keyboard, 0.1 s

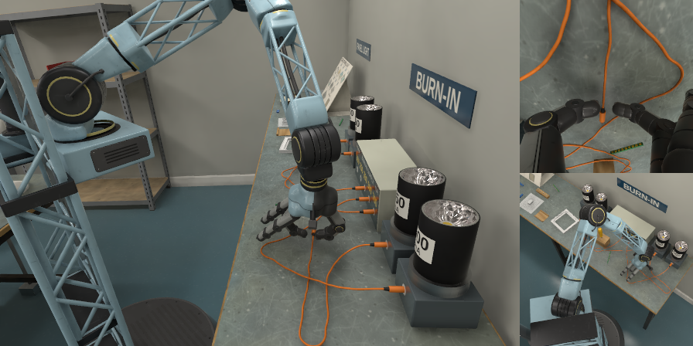R 88 522 702, -2 98 22, -98 -6 19, 18, tips 0 -21 158, 30 125 157, 0 19 160, -30 124 157. Base. Camera 547, -4 43 90, 100 8 0

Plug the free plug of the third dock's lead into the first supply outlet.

> d1 f1 w1
